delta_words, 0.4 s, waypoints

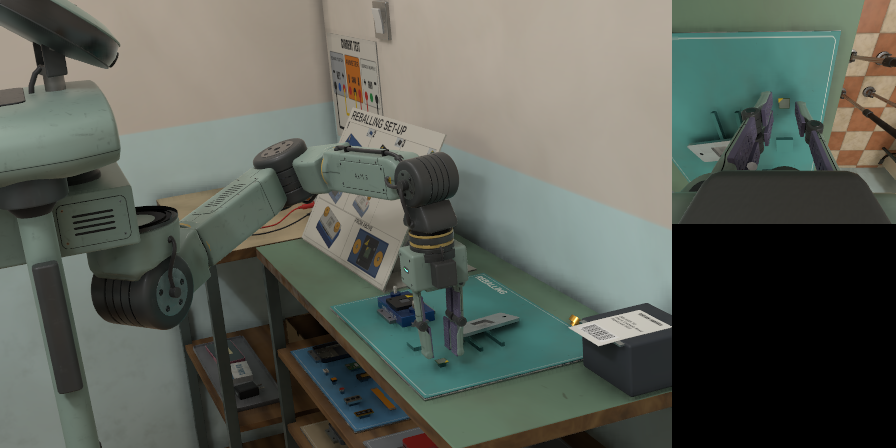R 89 595 1407, 0 100 0, -95 0 -30, 29. Camera 638, -3 27 96, 99 11 0

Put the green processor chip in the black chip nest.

R down 15
